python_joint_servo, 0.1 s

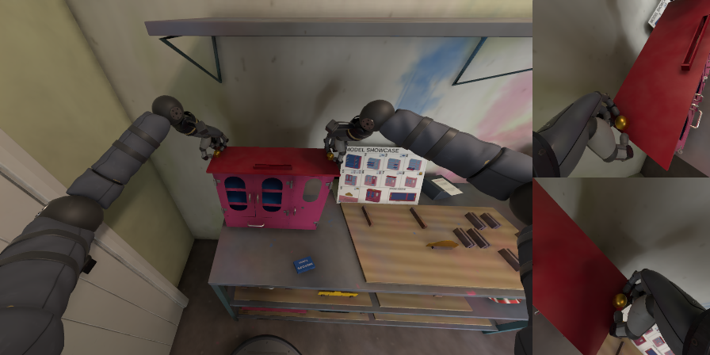R joints 90 46 -84 88 71 -65 32, 652 -217 1191, -1 -1 -100, 97 23 -1, 22, tips 16 21 107, 17 73 107, 6 43 74, -10 40 66, -21 39 59. L joints 68 35 -47 80 66 -78 -2, 660 197 1189, 0 1 -100, -82 57 0, 22, tips 17 -21 107, 17 -73 107, 7 -43 74, -10 -40 66, -21 -39 59. Torso joints 853. Base. Camera 132 2 1570, 73 2 -68, 3 -100 0
right.servo_j([1.564, 0.795, -1.458, 1.532, 1.238, -1.131, 0.560])
right.gripper.move(0.022)
right.move_thumb(0.016, 0.021, 0.107)
right.move_index(0.017, 0.073, 0.107)
right.move_middle(0.006, 0.043, 0.074)
right.move_ring(-0.010, 0.040, 0.066)
right.move_little(-0.021, 0.039, 0.059)
left.servo_j([1.187, 0.617, -0.814, 1.395, 1.158, -1.362, -0.040])
left.gripper.move(0.022)
left.move_thumb(0.017, -0.021, 0.107)
left.move_index(0.017, -0.073, 0.107)
left.move_middle(0.007, -0.043, 0.074)
left.move_ring(-0.010, -0.040, 0.066)
left.move_little(-0.021, -0.039, 0.059)
torso.move(0.853)
base.move(0.000, 0.000, 0.000)

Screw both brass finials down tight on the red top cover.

right.servo_j([1.514, 0.790, -1.381, 1.402, 1.517, -1.072, -0.011])
right.gripper.move(0.023)
right.move_index(0.016, 0.073, 0.107)
right.move_middle(0.006, 0.044, 0.074)
right.move_little(-0.021, 0.039, 0.060)
left.servo_j([1.180, 0.615, -0.852, 1.512, 0.913, -1.430, 0.433])
left.move_index(0.016, -0.073, 0.108)
left.move_little(-0.021, -0.039, 0.060)
